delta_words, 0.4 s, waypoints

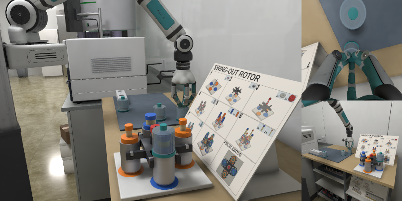R 131 292 994, 0 100 1, 87 0 50, 13, tips 0 -15 147, 13 -4 147, 9 12 147, -9 12 147, -14 -5 147. Base. Camera 376, -1 27 96, 100 3 0

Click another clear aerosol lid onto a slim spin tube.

R left 1 up 31 tipaway 0 close 13t500514492i482506488m488484488r512484488l518505489 B500500500
